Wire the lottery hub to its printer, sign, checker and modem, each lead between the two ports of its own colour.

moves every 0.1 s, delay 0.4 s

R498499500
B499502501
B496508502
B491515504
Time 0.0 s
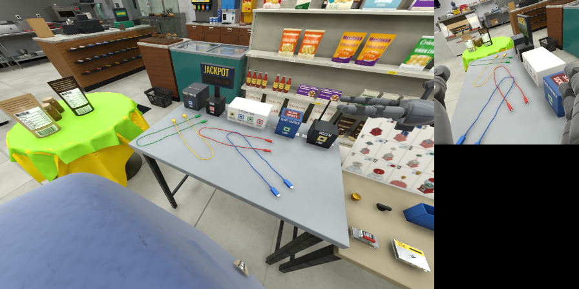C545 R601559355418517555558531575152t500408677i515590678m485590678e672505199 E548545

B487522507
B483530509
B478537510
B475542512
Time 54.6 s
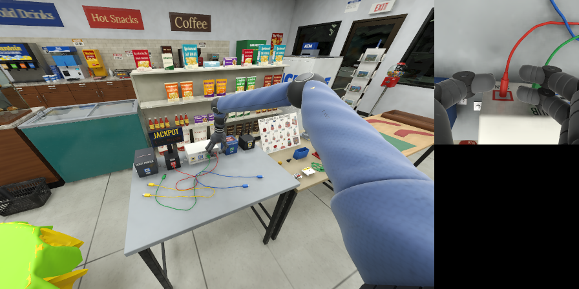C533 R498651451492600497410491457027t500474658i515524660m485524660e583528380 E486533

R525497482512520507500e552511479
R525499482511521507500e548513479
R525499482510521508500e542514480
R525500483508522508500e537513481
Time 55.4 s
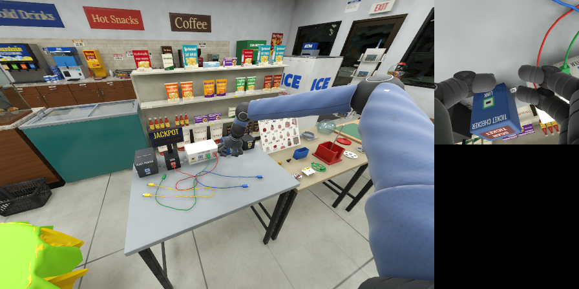C533 R519645438486591539402481510026t500475659i515523660m485523660e626531363 E486533

R525499484497523508500
R524499484495523507500
R525499485492522506500e512499490
R524498486490522506500
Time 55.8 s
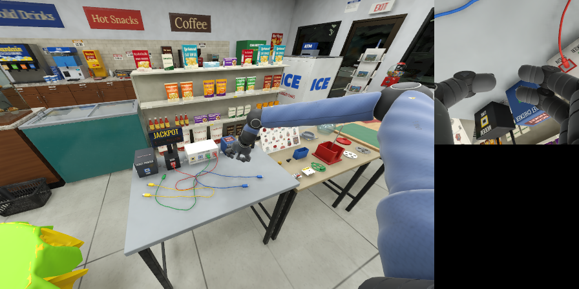C533 R531645432489588547415467541026t500475659i515523660m485523660e637535356 E486533

R524498486489522505500
R524501486487521504500
R523504487486520503500
R522508488485520503500
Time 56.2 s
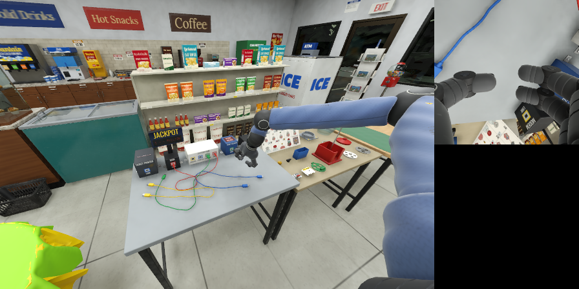C533 R542645425494591542438464570026t500475659i515523660m485523660e643535351 E486533

R521512489484520502500e499504502
R518517490484518501500e493505507
R513520492486516500500e490507510
R509521495488513500500
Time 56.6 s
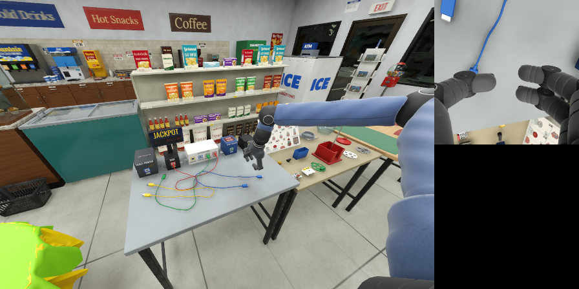C533 R551646420498596528462474589026t500475659i515523660m485523660e645536350 E486533

R506519496491510500500
R504515496495506500500
R503511496498503500500
hold
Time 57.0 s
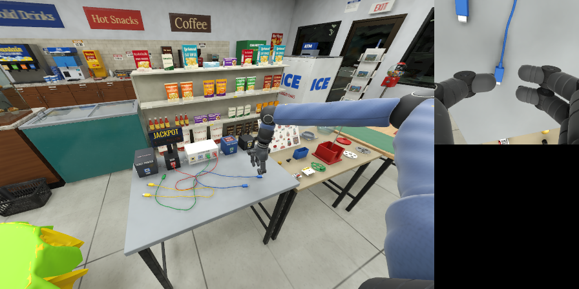C533 R560655415500600503491497600026t500475659i515523660m485523660e642539352 E486533

R500499499
hold
hold
R499502499t500502499i500499499m500499499
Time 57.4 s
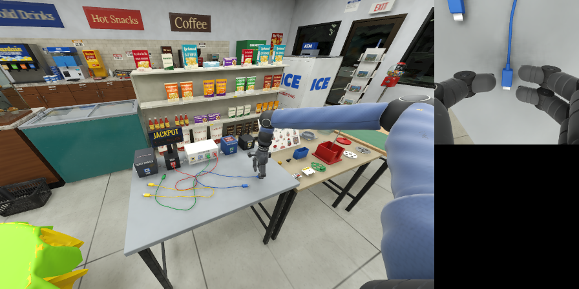C533 R562662414500600496499504600026t500475659i515523660m485523660e642541353 E486533

R499506499t500507497i500494498m500494498
R498510499501500499500t500503498i500498499m500498499
R498512499t500507497i500493498m500493498
R498510499t500500501i500499500m500499500
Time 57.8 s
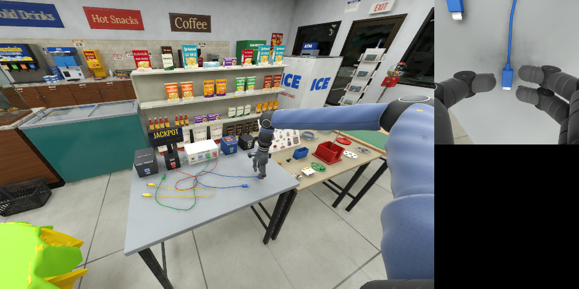C533 R562662414500600496499504600025t500475659i515523660m485523660e642542353 E486533

R499507500t500497502i500501501m500501501
R499504499i500503502
R499502498
hold
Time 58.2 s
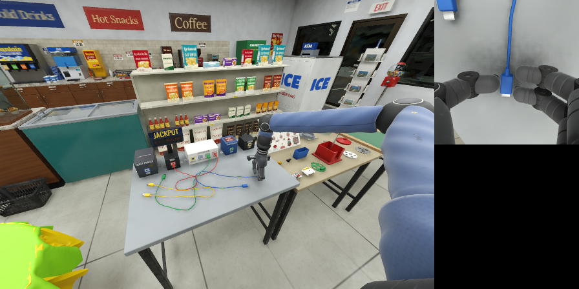C533 R562667414501600497500503600015t500481656i515518658m485518658e641544354 E486533

hold
R500498499
Re500497500
hold
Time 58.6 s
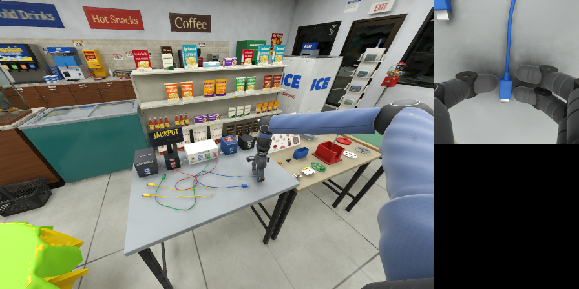C533 R562669415501600497500503600020t500477658i515520660m485520659e640545355 E486533

hold
Rt500506500i500496500m500496500
Ri500495500
Rt500506500i500495500m500496500
Rt500499500i500495500m500499500
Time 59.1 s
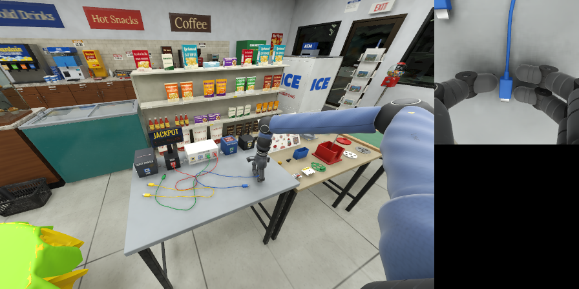C533 R562669415501600497500503600021t500477658i515520660m485520660e640544355 E486533

Ri500495500m500501500
Ri500495500
Ri500495500
Ri500495500
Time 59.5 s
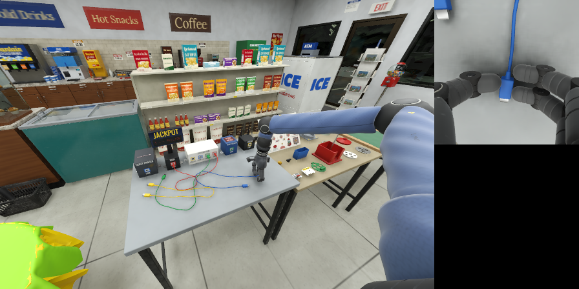C533 R562669415501600497500503600012t500482659i515516660m485517660e640544355 E486533

Rt500505498i500497498m500496499
Rt500515492i500491494m500488495
Rt500523486i500484489m500482490
Rt500525484i500480487m500479488
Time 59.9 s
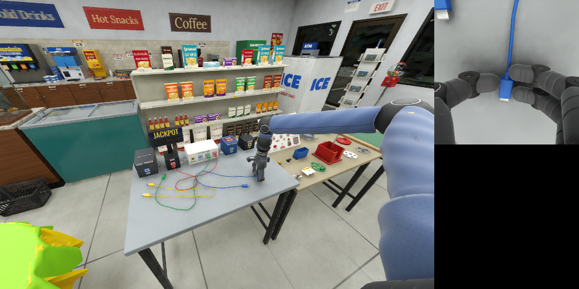C533 R562669415501600497500503600012t500480659i515511660m485518660e640544355 E486533

hold
Ri500479486
Rt500525483
Ri500478486m500479489
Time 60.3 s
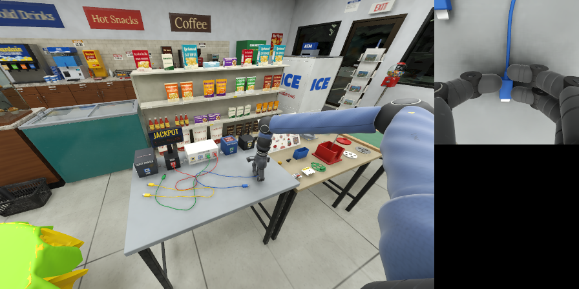C533 R562669415501600497500503600007t500483658i515510660m485516659e640544355 E486533

hold
R499498499
R499495499t500525482m500478487
R499491499
R499481499
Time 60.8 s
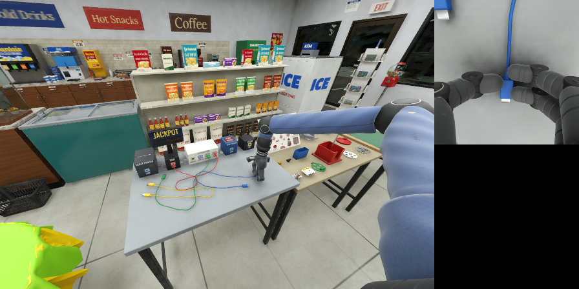C533 R562669415501600497499503600007t500484658i515510661m485516660e640544355 E486533

R499473498501498500500
R497466498506493499500
R493463498510488499500
R484465498513485498500e506485492
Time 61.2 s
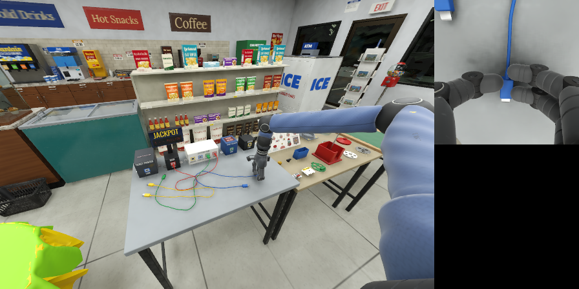C533 R562665414501600497499503600006t500484659i515510661m485516660e641543354 E486533

R476473499514483497500e500488498
R469482500514482497500e495492503
R465490500514481497500e492496506
R465496500514481496500e489499509
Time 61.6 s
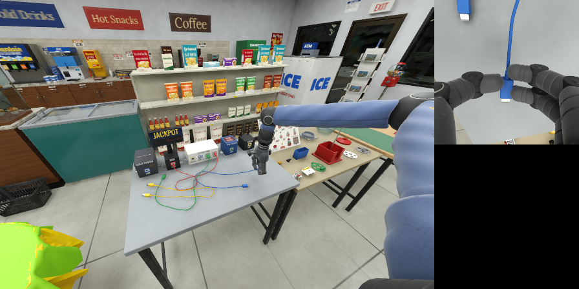C533 R560653415501600508487492599006t500484659i515510661m485516660e644539351 E486533

R465498500513481496500e488501510
R465499499511480495500e485500512
R464500499510480495500
R464500500508479494500
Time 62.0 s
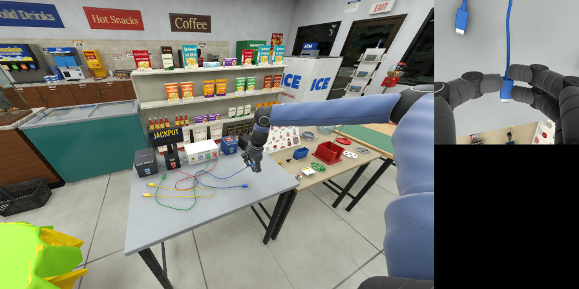C533 R546646416501596529460474588006t500484659i515510661m485516660e642534352 E486533

R464500500506479493500
R463498501505479492500e475498516
R463498502503479492500e475496515
R463499502499479492500e473496515
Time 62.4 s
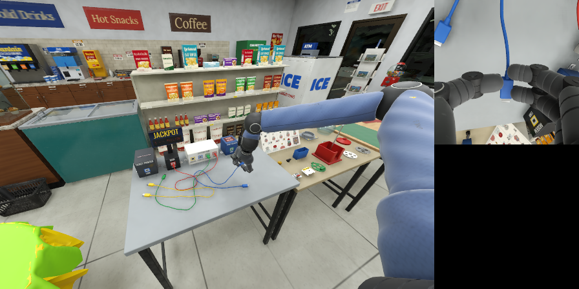C533 R531646416497590544434465567006t500484659i515510661m485516660e634533358 E486533

R463499502497478491500e471495515
R464498502495479491500e468495515
R464498502494480491500e468493514
R464498503492480492500e464494514
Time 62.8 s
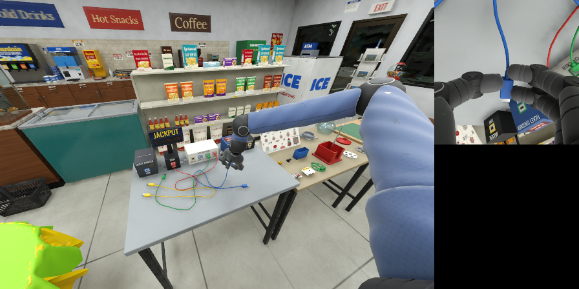C533 R513647418493589546411474537006t500484659i515510661m485516660e619531367 E486533

R464498503490480492500e461495514
R464500505489481492500e455498515
R466503508489482492500e452498514
R468507514488482492500
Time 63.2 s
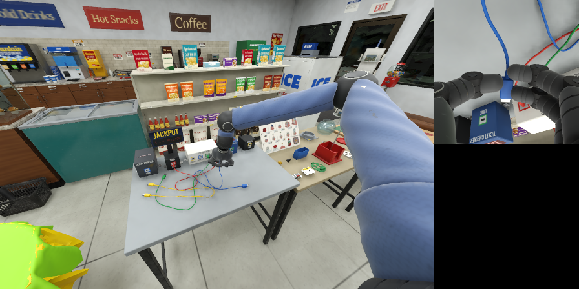C533 R500647419492592537402487512006t500484659i515510661m485516660e607528372 E486533

R471511519487483492500
R477516524487484493500
R483519527490486495500
R488516526494491497500
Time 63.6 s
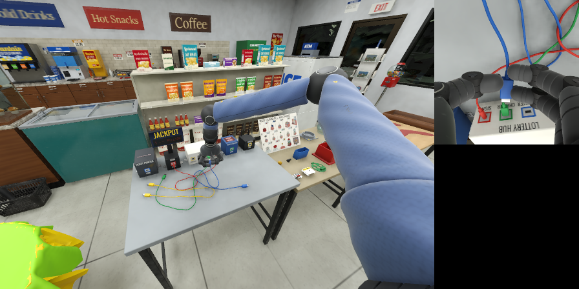C533 R485648422496598520401499485006t500484659i515510661m485516660e588525378 E486533

R490511524
R492504518
R494500511e487504501
R497498505e493500500
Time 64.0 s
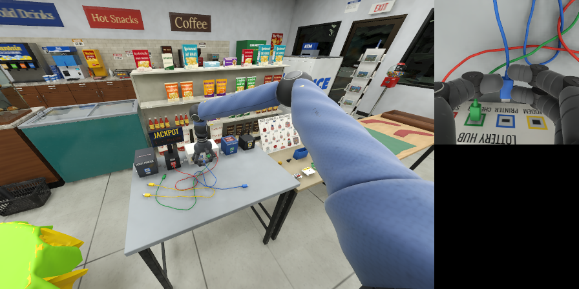C533 R477656432503600501407503463006t500484659i515510661m485516660e566529383 E486533

R499498501
hold
hold
R497498502501500501500
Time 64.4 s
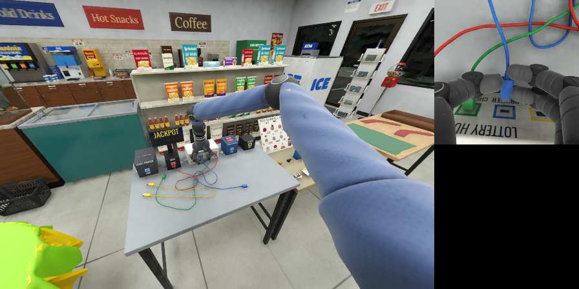C533 R474658439504600501408504461006t500484659i515510661m485516660e556532384 E486533

R496498506
R496498506
R497498503
R497498503
R497498504
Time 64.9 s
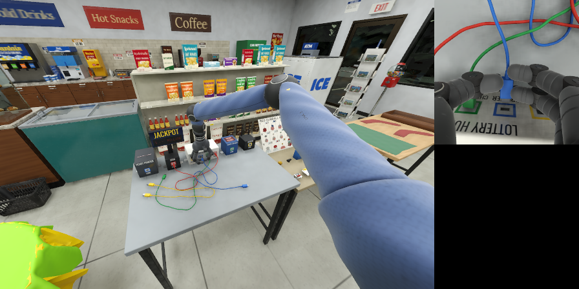C533 R473658440503600501408504461006t500484659i515510661m485516660e556532384 E486533

R497498504
R497499505
R497499507
R496498509
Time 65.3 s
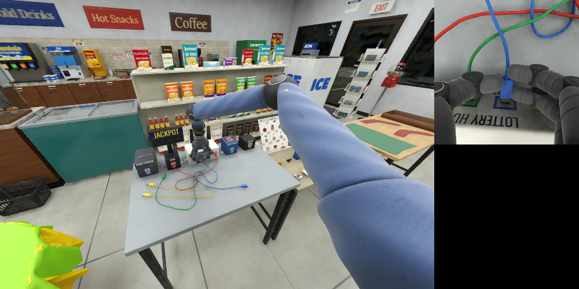C533 R472658443503600502408503461006t500484659i515510661m485516660e554532384 E486533

R496498510
R496498510
R497499508500500500500
R497499507
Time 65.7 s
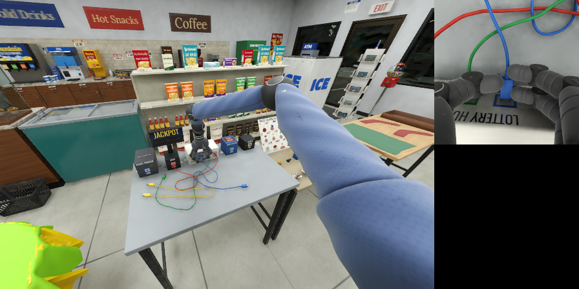C533 R471658444503600501408503461006t500484659i515510661m485516660e552533385 E486533

R498499503
R499499500
hold
R499499500
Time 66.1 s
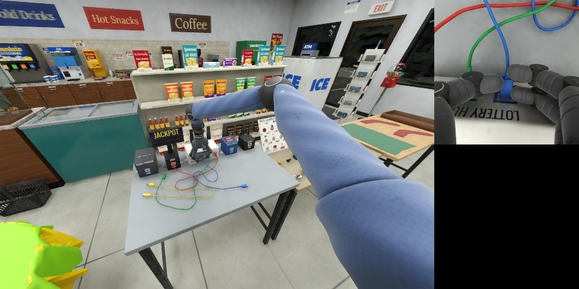C533 R471658446503600501408503461006t500484659i515510661m485516660e551534385 E486533

hold
hold
R499499498
R500499497
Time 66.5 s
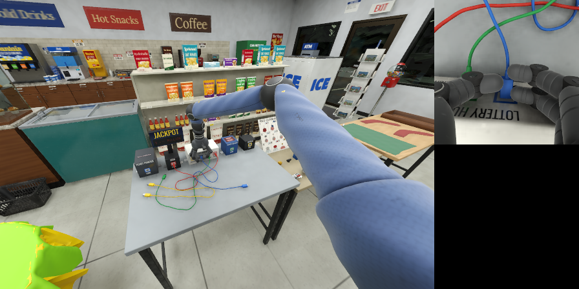C533 R471658445503600501408503461006t500484659i515510661m485516660e552533384 E486533

hold
hold
Ri500477485
R500499498t500522485i500481487m500481490
R499499499t500509493i500494493m500492495
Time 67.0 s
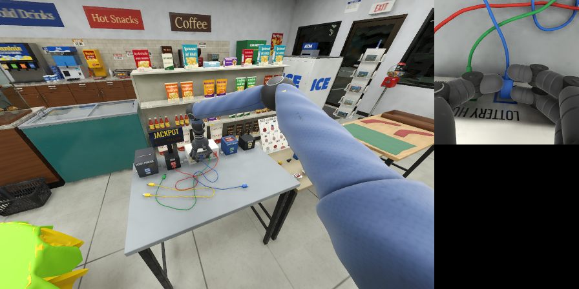C533 R472658444503600501408503461006t500484659i515510661m485516660e553533384 E486533

Rt500495500i500509498m500503499
R500498498t500491501i500513499m500507500
R501495497t500490502i500514500m500508501
R501491496t500493501i500508501
R500483493t500498499m500502500
R498476489501499501500t500500499
R491474483506495502500m500499500e514482496
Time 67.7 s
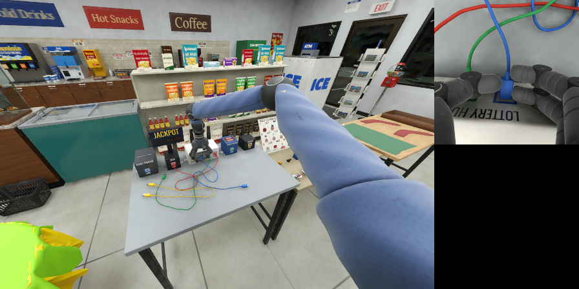C533 R472658444503600501408503461018t500479659i515518660m485520659e553533384 E486533

R483476477512492504500e519480495
R474483474515490506500e518487496
R469491474516489507500e514493497
R466497476517488507500
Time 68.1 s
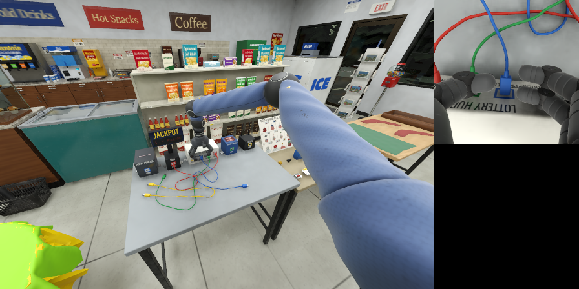C533 R472652442502600502408503461027t500475658i515524660m485524660e556529383 E486533

R464499476517486506500
R462500474515485505500
R461501473513484504500e489504502
R459501473511483501500e480500501
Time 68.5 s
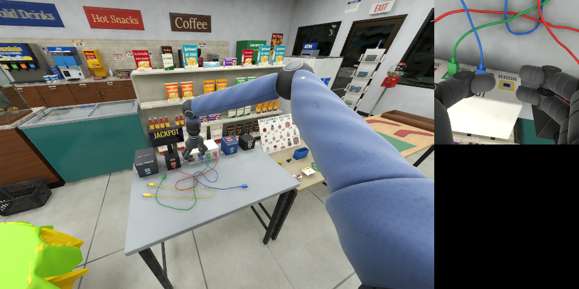C533 R460645432491596526415506447026t500475658i515524660m485523660e563521381 E486533

R457500473507483498500e471500501
R455499473502483495500e464500500
R456499474497482492500e458497498
R459500476493484489500e455497496
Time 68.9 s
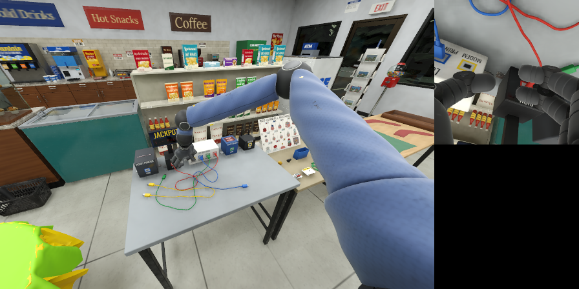C533 R445645422479589541427513433026t500475658i515524660m485523660e560521381 E486533

R461500478491485488500e447497493
R463505479489486487500
R466510481488488487500
R471518484488489487500
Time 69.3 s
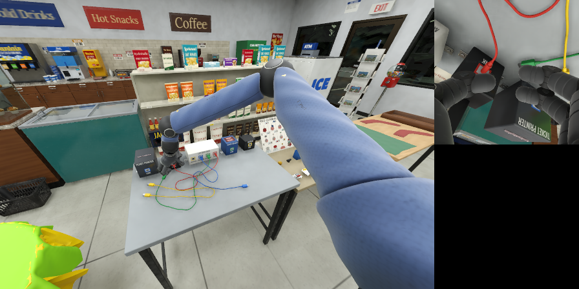C533 R427646411475589538448521417026t500475658i515524660m485523660e544519381 E486533

R477523487488490488500
R484524490491492490500
R490523493494494493500
R494517496497497496500
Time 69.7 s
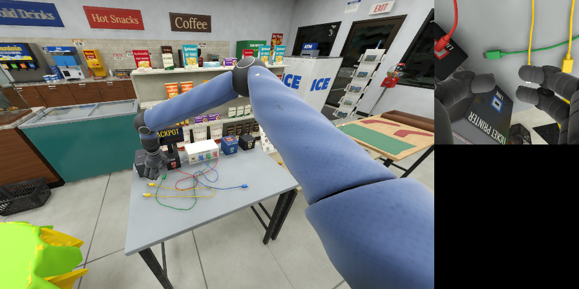C533 R410649401488598517472513405026t500475658i515524660m485523660e515521376 E486533

R497511497e487510497
R498505498500500500500e493504498
Re497502499
hold
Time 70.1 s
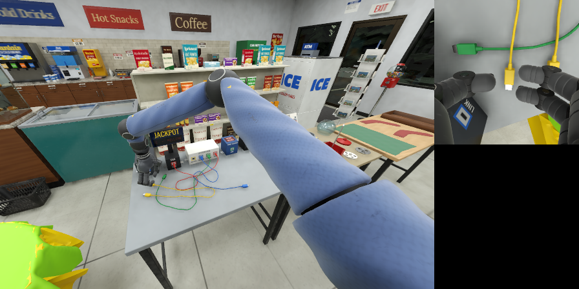C533 R405659398500600504484504401026t500475658i515524660m485523660e502527373 E486533

hold
hold
hold
R500499499
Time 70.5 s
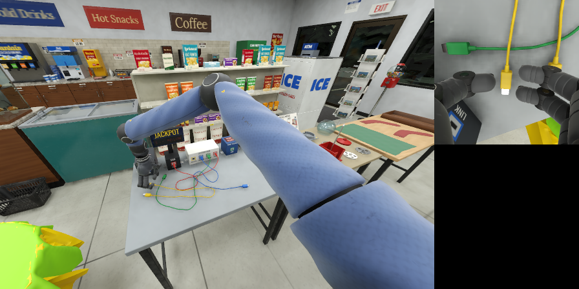C533 R403663397501600503484503401026t500475658i515524660m485523660e499529372 E486533

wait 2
R500499499
hold
R500500499t500503500i500497500m500498500
R500504499t500504499i500496499m500496499
R499509499t500502500i500498500m500498500
R499512499t500505498i500496498m500496498
R499511498t500499500i500500501m500500501
R500508498t500499501
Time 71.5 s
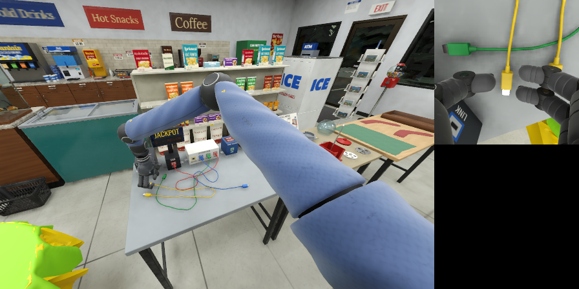C533 R404663397501600503484503401024t500476658i515523660m485522660e499529372 E486533

R500504499i500501501
Rm500501500
hold
hold
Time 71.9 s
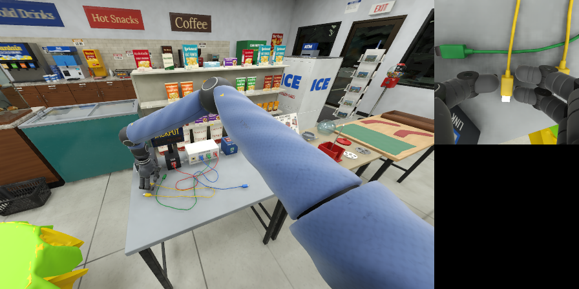C533 R404668397501600503484503401019t500479657i515520660m485520660e498533372 E486533

Rt500506500i500495500m500495500
hold
Ri500495500m500495500
Rt500500499i500495500m500498500
Rt500498500i500495500m500500499
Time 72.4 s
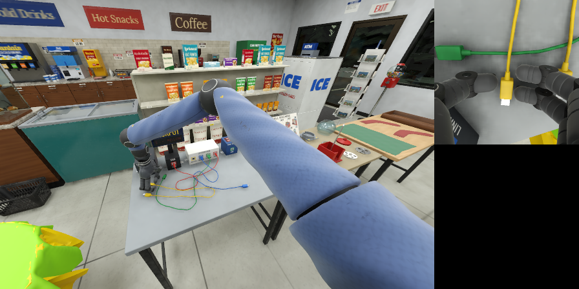C533 R404669398501600503484503401021t500477659i515520660m485521660e498533373 E486533

Ri500495500
Rt500499500i500495500
Ri500495500
Ri500498500
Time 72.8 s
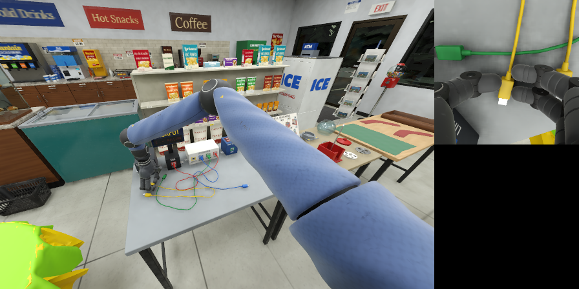C533 R404669398501600503484503401011t500482659i515514660m485517661e498533373 E486533

Rt500505498i500498498m500497499
Rt500506498i500498498
Ri500497498
Rt500505498i500496498m500496499
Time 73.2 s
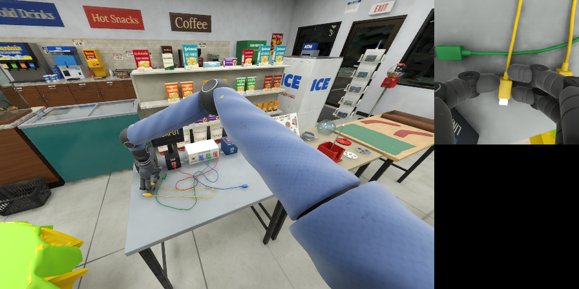C533 R404669398501600503484503401011t500480659i515509661m485517660e498533373 E486533

Rt500505498
Rt500506497i500495497m500495498
Ri500494497
hold
